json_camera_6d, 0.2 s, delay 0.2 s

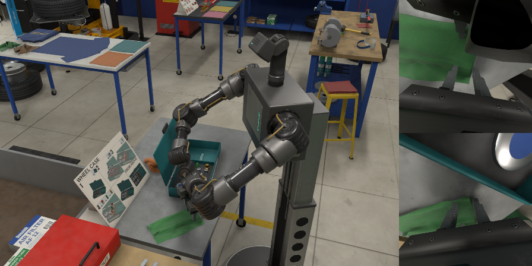R -40 361 1848, 9 91 41, 90 -25 37, 36. L -5 398 1788, -6 75 66, 90 -25 37, 36. Base. Camera 2168, -2 -84 -54
{"right": {"position": [-0.040, 0.361, 1.848], "rotation": [-0.435, -0.329, 0.838, 0.896, -0.254, 0.365], "gripper": 0.036}, "left": {"position": [-0.005, 0.398, 1.788], "rotation": [-0.440, -0.615, 0.654, 0.896, -0.250, 0.367], "gripper": 0.036}, "base": [0.000, 0.000, 0.000]}

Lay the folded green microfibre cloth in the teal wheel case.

{"right": {"position": [-0.040, 0.366, 1.851], "rotation": [-0.435, -0.329, 0.838, 0.896, -0.254, 0.365], "gripper": 0.036}, "left": {"position": [-0.006, 0.404, 1.792], "rotation": [-0.440, -0.615, 0.654, 0.896, -0.250, 0.367], "gripper": 0.036}, "base": [0.000, 0.000, 0.000]}
